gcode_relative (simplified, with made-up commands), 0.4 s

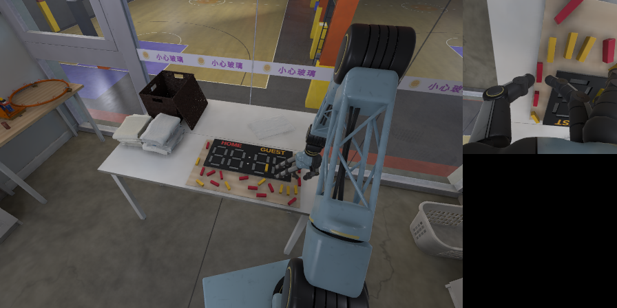R 594 -287 64, 0 0 -100, 33 94 1, 19, tips 0 -22 176, 30 125 157, 0 20 179, -30 125 157. Camera 18 187 929, 67 -13 -73, -19 -98 0

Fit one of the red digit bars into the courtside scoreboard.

G91 G1 X-0.4 Y-0.5 Z-1.0 A0.0 B0.0 C0.0 S19.9
